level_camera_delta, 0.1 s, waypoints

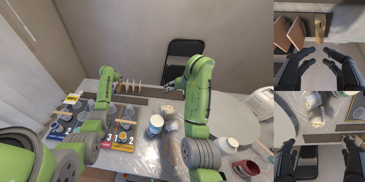R 242 473 411, 3 94 34, -99 -2 14, 126, tips 18 -74 147, 18 74 147, -18 74 147, -18 -74 147. L -171 629 689, 9 79 61, -99 0 14, 20, tips 18 17 146, 18 -18 147, -18 -18 147, -18 17 147. Base. Camera 776, 0 75 66, 100 0 0

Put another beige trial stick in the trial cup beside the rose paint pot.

R500500500 L500501501501500500482t500490500i500509500m500509500r500489500 B500500500
